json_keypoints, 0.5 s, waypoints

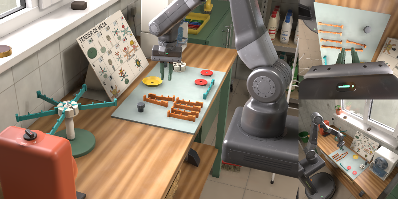R 453 -137 147, 1 0 -100, 98 21 1, 18. Base. Camera 2 1255 859, 31 -82 -49, -94 -35 1
{"arm": {"points": [452.8, -137.5, 267.1, 434.7, -141.0, 147.0, 472.1, -133.0, 147.2]}, "base": [0.0, 0.0, 0.000]}

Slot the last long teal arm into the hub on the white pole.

{"arm": {"points": [368.7, -292.1, 221.7, 349.7, -293.7, 101.7, 387.9, -291.0, 101.7]}, "base": [-0.1, -0.1, 0.000]}
